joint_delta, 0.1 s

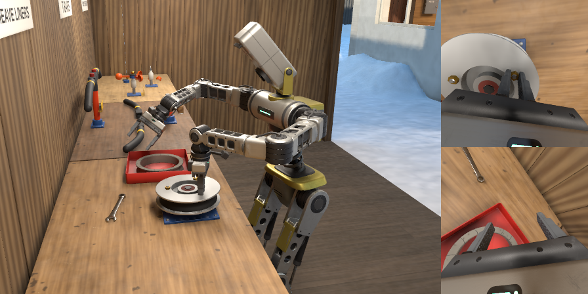R joints 95 73 -97 111 -120 52 -5, 541 -330 170, 71 5 -71, 58 -61 54, 90. L joints 89 34 -90 97 -91 89 30, 455 121 106, 0 0 -100, 55 84 0, 16. Torso joints 420. Base. Camera 1026 1362 753, -44 -84 -33, -89 46 0

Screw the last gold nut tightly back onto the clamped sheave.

R498500499501497498502500 L501502495501501497249484 T502 B500500500
